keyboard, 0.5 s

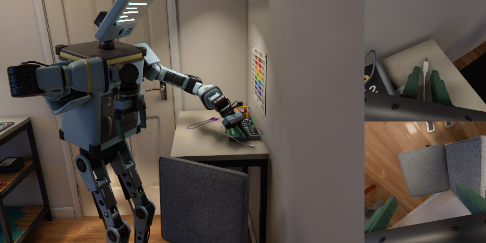R -202 390 1097, 0 100 0, 53 0 85, 110. L 271 585 1470, 52 67 -53, -72 0 -70, 22. Base. Camera 637, -2 32 95, 100 6 0

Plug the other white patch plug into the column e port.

L> d15 f31 s20
